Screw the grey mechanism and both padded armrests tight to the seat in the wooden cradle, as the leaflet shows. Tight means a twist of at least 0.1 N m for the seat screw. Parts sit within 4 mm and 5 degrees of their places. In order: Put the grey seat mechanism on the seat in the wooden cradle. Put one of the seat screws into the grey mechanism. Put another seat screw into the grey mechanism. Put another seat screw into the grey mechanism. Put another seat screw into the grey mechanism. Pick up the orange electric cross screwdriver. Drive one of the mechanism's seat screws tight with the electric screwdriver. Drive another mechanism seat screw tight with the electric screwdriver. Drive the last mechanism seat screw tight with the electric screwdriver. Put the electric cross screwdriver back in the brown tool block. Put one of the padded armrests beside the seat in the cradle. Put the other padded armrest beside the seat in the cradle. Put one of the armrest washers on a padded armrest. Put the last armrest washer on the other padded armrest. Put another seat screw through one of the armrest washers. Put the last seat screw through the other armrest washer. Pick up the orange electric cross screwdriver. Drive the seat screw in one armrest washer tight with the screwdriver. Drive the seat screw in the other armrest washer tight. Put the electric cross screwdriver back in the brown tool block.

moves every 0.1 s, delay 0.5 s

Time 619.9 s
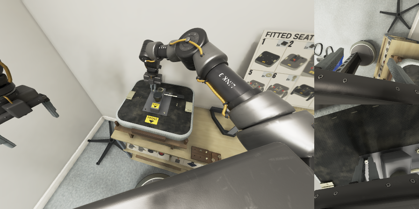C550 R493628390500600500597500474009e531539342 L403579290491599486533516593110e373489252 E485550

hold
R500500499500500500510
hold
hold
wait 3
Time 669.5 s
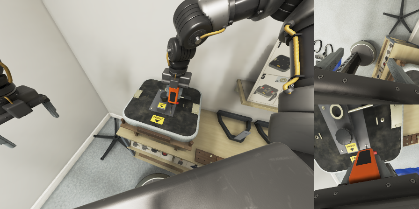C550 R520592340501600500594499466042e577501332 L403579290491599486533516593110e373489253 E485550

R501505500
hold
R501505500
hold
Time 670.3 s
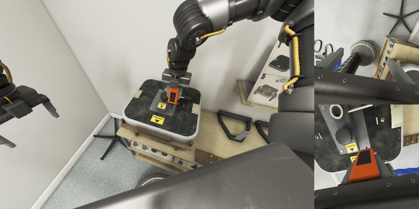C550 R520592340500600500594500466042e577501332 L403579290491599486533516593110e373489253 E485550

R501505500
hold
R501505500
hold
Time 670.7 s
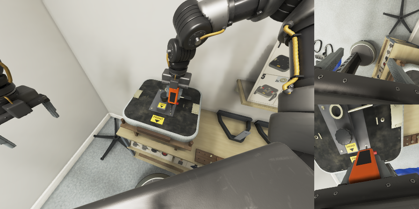C550 R520593340501600500594499466042e577501332 L403579290491599486533516593110e373489253 E485550

R500505501
hold
hold
hold
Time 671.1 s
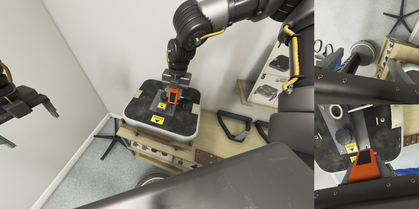C550 R520593340501600500594499466042e577501332 L403579290491599486533516593110e373489253 E485550

R501506500
hold
R501505500
hold
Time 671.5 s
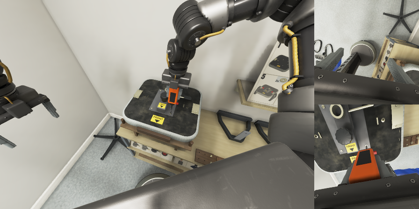C550 R520593340501600500595499468042e577501332 L403579290491599486533516593110e373489253 E485550

hold
R500503500499499500500
R500501500499496500500
R500499500499494500500
R501497500500494500500
R501492500
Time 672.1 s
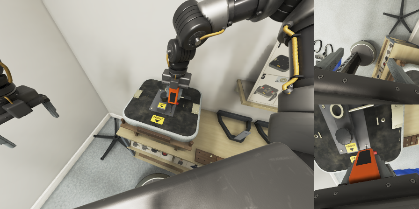C550 R520593340501600500595499468042e577501332 L403579290491599486533516593110e373489253 E485550

R501486500
R503484500500499500500
R507486501500498500500
R517488503500496500500
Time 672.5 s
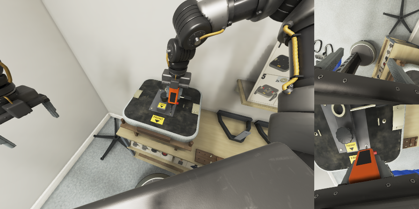C550 R520593340501600499596499473042e577501332 L403579290491599486533517593110e373489252 E485550

R526489506500494500500
R532488507500493501500
R531488506500494500500
R525490505500495500500e521496489
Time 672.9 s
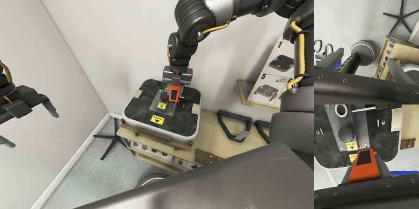C550 R521588340501600499597499476042e578499330 L403579290491599486533516593110e373489252 E485550

R517493503e513497491
R508496501500498500500e507498495
Re502499498
hold
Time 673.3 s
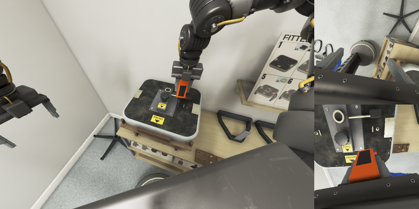C550 R530584342500600499599500484042e587498327 L403579290491599486533516593110e373489252 E485550

hold
R500499500
B500500497
B500500489
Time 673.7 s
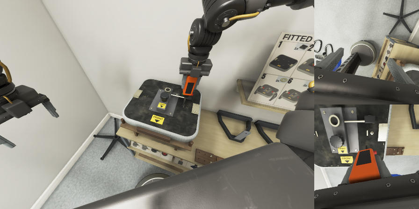C550 R537582344500600499599500488042e593497324 L403579290491599486533516593110e373489252 E485550

B500500476
B500500462
R503499500 L503499501 B500500450
L503499501 B500500441
R503499499 B500500432
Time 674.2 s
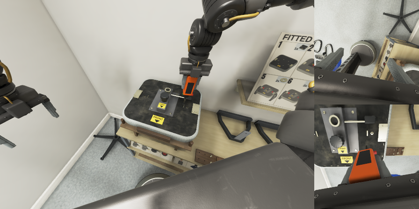C550 R536582344500600499599500488042e593497323 L403579290491599486533516593110e373489252 E485550

L501500500 B500500427
B500500422
B500500420
B500500421
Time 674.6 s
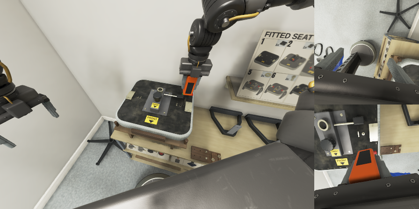C550 R537582344500600499599500488042e594497323 L403579290491599486533516593110e374489252 E485550

B500500424
B500500430
B500500436
B500500446
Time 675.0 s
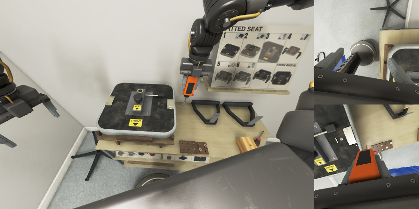C550 R537582344500600499599500488042e594497323 L403579290491599486533517593110e373489253 E485550

B500500457
L498500499 B500500468
R498499500 B500500481
L498500498
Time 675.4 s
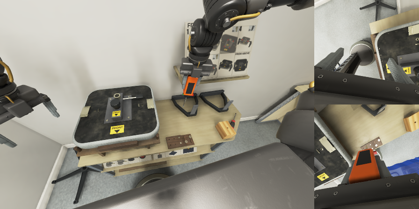C550 R537582344500600499599500488042e594497323 L403579290491599486533517593110e373489252 E485550

R497499500
R498498499
hold
hold
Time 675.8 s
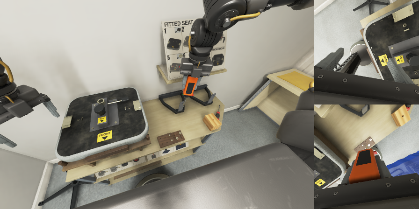C550 R537582344500600499599500488042e594497323 L403579290490599486533517593110e373489253 E485550

hold
R509505501500498500500
R518511504500497500500
R531519506500495500500
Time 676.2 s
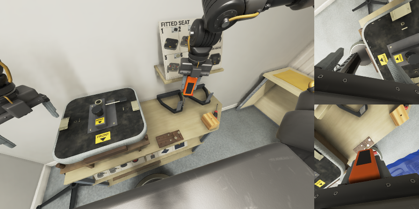C550 R536582344500600499599500488042e594497324 L403579290491599486533516593110e373489252 E485550

R541525509500493500500
R547529509500491500500
R549530510500491500500e535524493
R549531510501491500500e535523490
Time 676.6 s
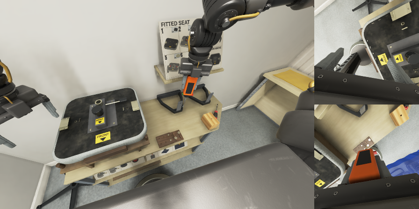C550 R537582344500600499599500489042e594497323 L403579290491599486533516593110e373489252 E485550

R549530510501491500500
R548530510500491500500
R549531510500491499500
R549533511500490499500
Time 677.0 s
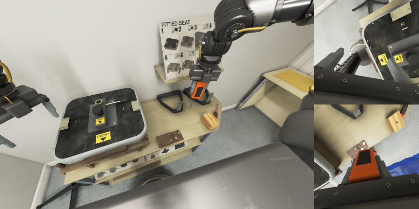C550 R551592347500600499600500497042e606506323 L403579290491599486533516593110e373489252 E485550

R548533510501490500500e527533488
R547532510501489500500
R545530509501489500500e523532487
R539527507501490500500e516527490
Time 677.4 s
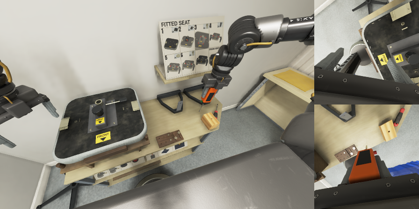C550 R571604351500600499600500510042e619516319 L403579290491599486533516593110e373489252 E485550

R531525505500492500500e511521493
R519520504500495500500e507517496
R510515502501497499500e504516499
R503508501e503511499
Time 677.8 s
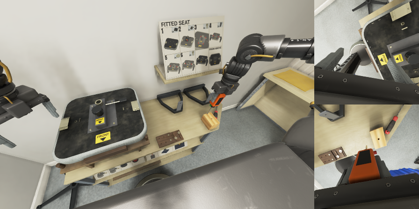C550 R589618355500600499597500523042e630528315 L403579290491599486533516593110e373489252 E485550

Re500502500
hold
hold
hold
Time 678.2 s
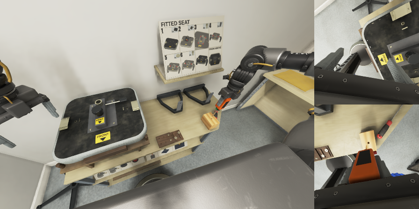C550 R602628358500600499594501534042e634537312 L403578290491599486533516593110e373489252 E485550

hold
R501502500
R502506501
R502509501499501501500
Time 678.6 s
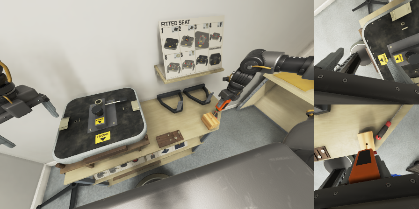C550 R603630358500600500594500535042e635539311 L403578290491599486533517593110e373489252 E485550

R500510501
R500511500
R499512500
R500514499e501511501
R500518499e499514503
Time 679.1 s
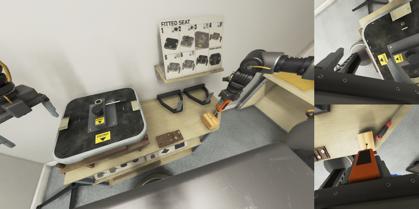C550 R604631358500600500594500535042e635539312 L403578290491599486533516593110e373489252 E485550

R500522499e499517503
R500523500e499516503
R499520500
R499516499
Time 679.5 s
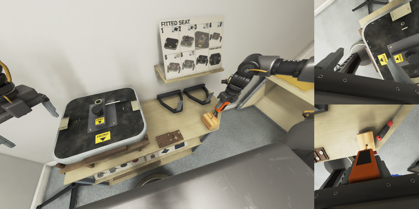C550 R604636358499600499594501535042e634541313 L403578290491599486533517593110e373489252 E485550

R499511499
R500508499
R500504499
hold
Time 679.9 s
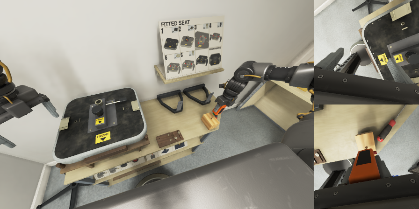C550 R604645358500600499594501535042e634548314 L403579290491599486533516593110e373489252 E485550

hold
hold
hold
hold
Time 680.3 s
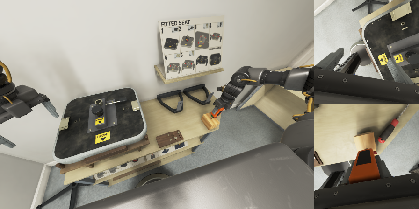C550 R604651358500600499594500535042e633550315 L403579290491599486533516593110e373489252 E485550

R499498499
hold
hold
R499499499500500500523
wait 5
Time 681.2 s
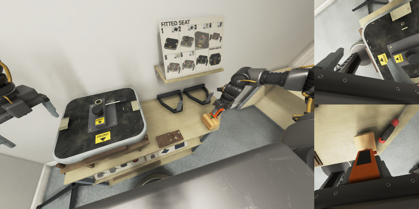C550 R604651358500600500594500535042e633550315 L403579290491599486533517593110e373489252 E485550

hold
hold
hold
R500489500
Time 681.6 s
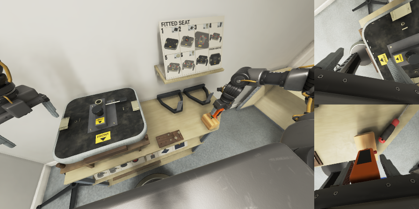C550 R604651358500600500594500535065e634550315 L403579290491599486533516593110e373489252 E485550

R500477500
R500464500
R500458499
R500459500
R499466500
R495476504501500500500
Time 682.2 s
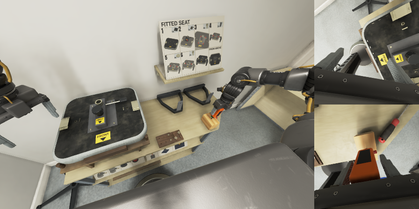C550 R604650358500600500594500535065e634550315 L403579290491599486533516593110e373489252 E485550

R489484508503500501500
R479491515507500503500
R469498520510500504500e494496507
R459509523512500504500
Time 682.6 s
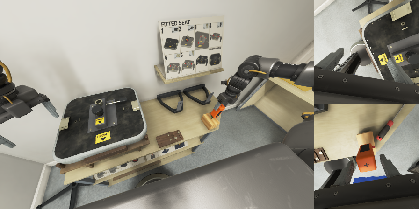C550 R604635358499600500594500535065e636545312 L403579290491599486533516593110e373489252 E485550

R452518523514501504500
R450527520514501505500
R450532517513500505500
R451536515512500505500
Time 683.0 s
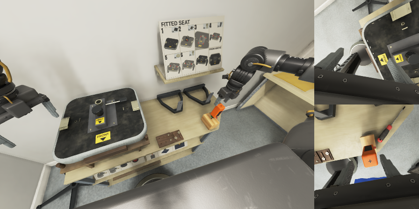C550 R600628361498600505594500535065e636543311 L403579290491599486533517593110e373489252 E485550

R451539514512500505500
R454539513511501504500e474526523
R456539512511501504500e473525522
R461535510510500504500e474524518
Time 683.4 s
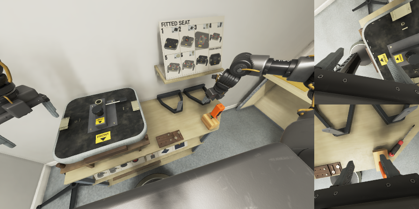C550 R583634370493597521594499534065e631545318 L403579290491599486533516593110e373489252 E485550

R468529508508500503500e479524513
R476522506506500502500
R483515504504500502500
R491509502503500501500
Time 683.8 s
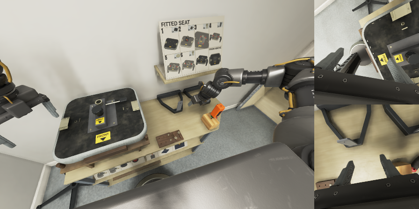C550 R564648375488593536594500533065e621554327 L403579290491599486533516593110e373489252 E485550

hold
R500500500
hold
hold
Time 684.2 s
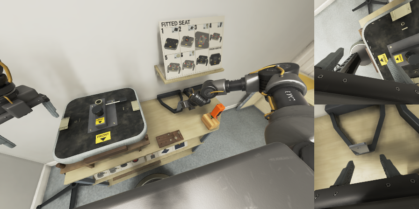C550 R551660379484588545594500533065e612562333 L403579290491599486533516593110e373489252 E485550

hold
hold
R501500501
hold
